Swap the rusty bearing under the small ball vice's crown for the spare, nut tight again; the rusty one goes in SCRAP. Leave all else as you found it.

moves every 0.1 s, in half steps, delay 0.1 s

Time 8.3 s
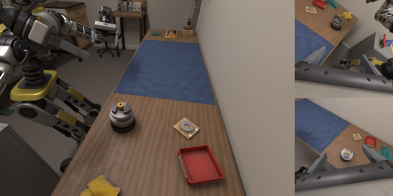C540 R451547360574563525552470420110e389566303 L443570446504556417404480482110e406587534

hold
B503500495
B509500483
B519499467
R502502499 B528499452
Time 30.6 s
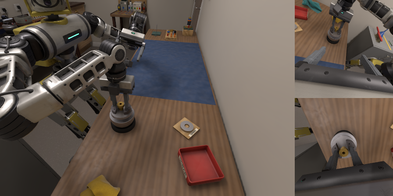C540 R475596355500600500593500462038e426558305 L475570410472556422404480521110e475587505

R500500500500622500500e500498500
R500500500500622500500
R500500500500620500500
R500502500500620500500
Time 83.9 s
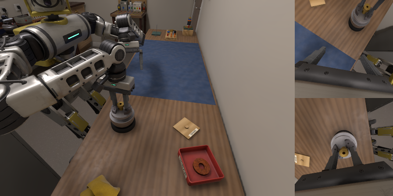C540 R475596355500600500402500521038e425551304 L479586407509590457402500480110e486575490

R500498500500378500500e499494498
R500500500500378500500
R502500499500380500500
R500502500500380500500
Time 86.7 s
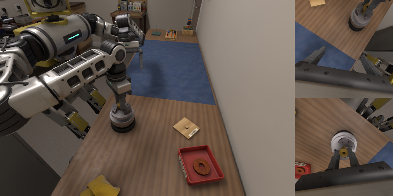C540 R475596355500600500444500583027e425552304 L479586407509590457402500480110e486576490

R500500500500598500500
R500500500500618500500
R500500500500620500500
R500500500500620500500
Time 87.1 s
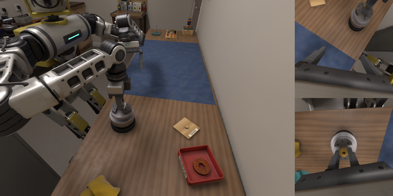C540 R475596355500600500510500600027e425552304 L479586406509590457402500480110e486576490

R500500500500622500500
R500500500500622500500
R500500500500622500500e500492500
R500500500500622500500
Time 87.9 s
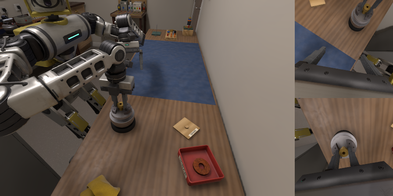C540 R475596355500600500592500460027e425552304 L479586407509590457402500480110e486575490

R501500502500622500500
R501500502500620500500e499492498
R502500499500620500500
R502500499500622500500
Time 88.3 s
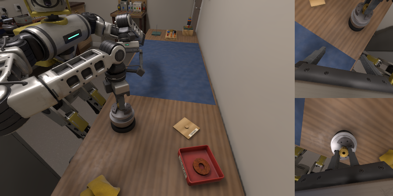C540 R475596355500600500527500404027e425551304 L479586407509590457402500480110e486575490

R502500499500622500500
R502500499500622500500
R502500499500622500500
R502500499500622500500
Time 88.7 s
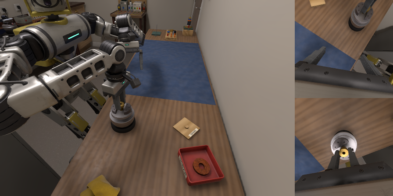C540 R475596355500600500442500419027e425551304 L479586407509590457402500480110e486575490

R502500499500622500500e499492498
R502500499500622500500
R502500499500622500500
R502500499500620500500
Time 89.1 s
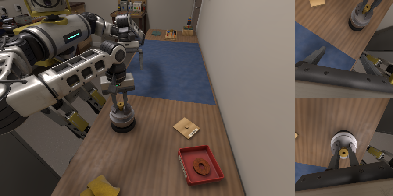C540 R475596355500600500401500483027e425550304 L479586407509590457402500480110e486575490

R502500499500610500500
R502500499500568500500
hold
hold
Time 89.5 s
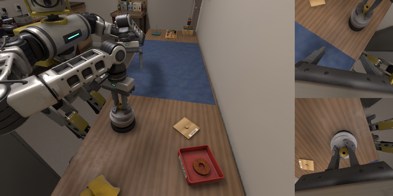C540 R475596355500600500410500545027e425551304 L479586407509590457402500480110e486575490

R500500500500500500511
hold
hold
R499500498500468500500
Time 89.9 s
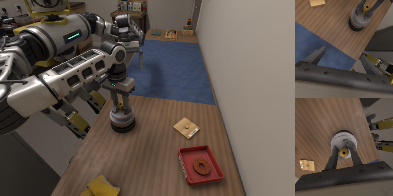C540 R475596355500600500411500545038e425551304 L479586407509590457402500480110e486575490

R499500498500420500500
R500500500500390500500
R501500502500380500500
R500498500500378500500e499494498
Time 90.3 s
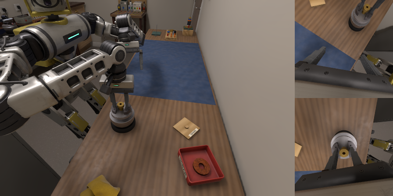C540 R475596355500600500403500476038e425552304 L479586407509590457402500480110e486575490

R500498500500378500500
R500500500500380500500
R500502500500380500500
R500500500502380499500
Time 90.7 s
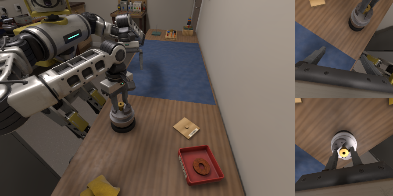C540 R475596355500600500447499415038e425551304 L479586407509590457402500480110e486575490

R500498500502378499500
R500500500500378500500
R500500500500378500500e500496500
R500500500500380500500
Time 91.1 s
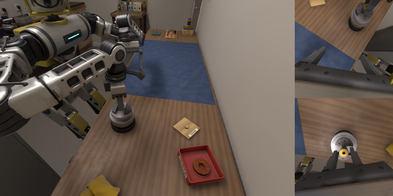C540 R475596355500600500533500406038e425552304 L479586407509590457402500480110e486575490

R500500500500380500500
R500502500500378500500
R500500500500378500500
R500498500500380500500
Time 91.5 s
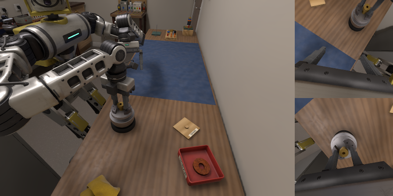C540 R475596355500600500597500477038e425552304 L479586407509590457402500480110e486575491

R500498500500380500500
R500500500500378500500e499494498
R500500500500378500500
R500498500500380500500
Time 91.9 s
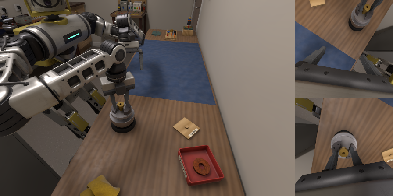C540 R475596355500600500585500552038e425552304 L479586407509590457402500480110e486575490

R500500500500380500500
R500502500500378500500
R500500500500378500500
R500500500500378500500
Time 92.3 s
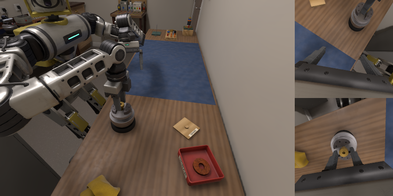C540 R475596355500600500514500599038e425552304 L479586407509590457402500480110e486575490

R500500500500380500462e500494500
R500500500500410500500
R500498500500458500500
hold
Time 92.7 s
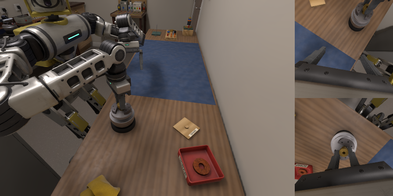C540 R475596355500600500443500582027e425552304 L479586406509590457402500480110e486575490

hold
R500498500500530500500
R500498500500578500500
R500498500500612500500
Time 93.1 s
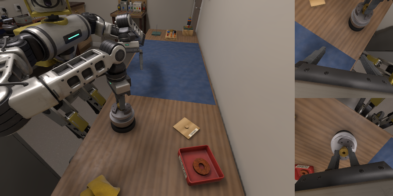C540 R475596355500600500457500590027e425552304 L479586407509590457402500480110e486575490

R500498500500620500500
R500500500500620500500
R500500500500622500500
R500500500500622500500e500494500
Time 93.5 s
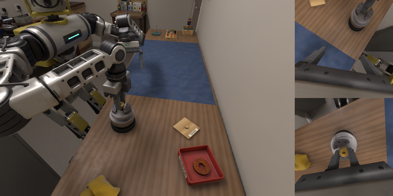C540 R475596355500600500541500591027e425552304 L479586407509590457402500480110e486575490

R500500500500622500500
R500500500500620500500
R500500500500620500500
R500500500500622500500
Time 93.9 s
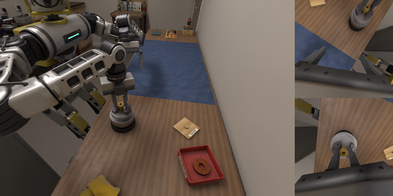C540 R475596355500600500597500525027e425552304 L479586407509590457402500480110e486575490

R500500500500622500500
R500500500500622500500e500496500
R500500500500622500500
R500500500500620500500
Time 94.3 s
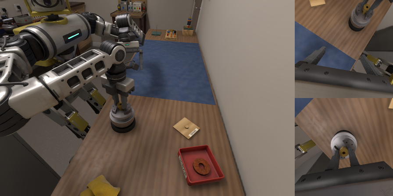C540 R475596355500600500580500440027e425552304 L479586407509590457402500480110e486575490

R500500500500620500500
R502500499500622500500e499492498
R502500499500622500500
R502500499500622500500
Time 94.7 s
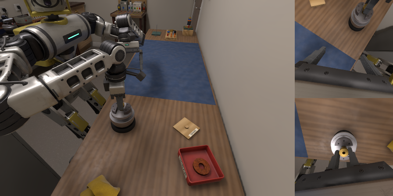C540 R475596355500600500494500400027e425551304 L479586407509590457402500480110e486576490

R502500499500622500500
R502500499500622500500
R502500499500622500500
R502500499500620500500
